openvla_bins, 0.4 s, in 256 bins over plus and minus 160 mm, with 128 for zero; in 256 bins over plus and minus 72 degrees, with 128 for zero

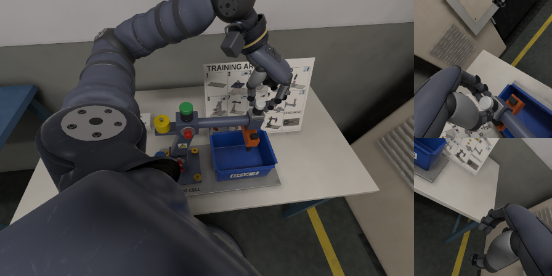R 470 237 319, 0 55 83, 4 -83 55, 41, tips 15 18 124, 23 75 125, 6 75 126, -10 40 66, -21 39 60. L 132 -84 423, -4 57 82, -97 -22 10, 18, tips 15 -28 124, 24 -61 126, 6 -60 125, -10 -43 56, -22 -42 51. Base. Head 48 56. Camera 640, 0 -55 -83

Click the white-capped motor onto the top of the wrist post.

128 128 128 128 128 128 109 128 128 128 128 128 128 128 128 128 128 128 128 128 128 128 127 131 133 128 128 128 4 129 119 123 127 134 125 128 132 126 128 129 128 128 128 128 128 128 128 128 128
